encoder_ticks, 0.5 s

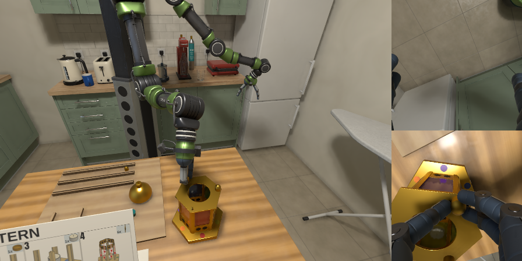R joints 39 10 94 -25 -73 -140, 440 -565 1020, -1 1 -100, -21 98 1, 8, tips 0 -14 144, 12 10 145, -12 12 146. L joints 18 37 40 -13 -116 -19, 568 399 953, 0 0 -100, -100 0 0, 126, tips 0 75 145, 12 -74 147, -12 -74 147. Torso joints 821. Base. Camera 601 -964 1484, -26 80 -54, 95 31 1
2490,2158,3120,1767,1217,453,8,0,-14,144,12,10,145,-12,12,146,2250,2474,2505,1904,733,1828,126,0,75,145,12,-74,147,-12,-74,147,821,0,0,2048

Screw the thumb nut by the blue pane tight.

2463,2291,2935,1598,794,1137,0,0,-5,141,12,5,144,-12,4,143,2249,2475,2502,1904,734,1829,126,0,75,145,12,-74,147,-12,-74,147,821,0,0,2048
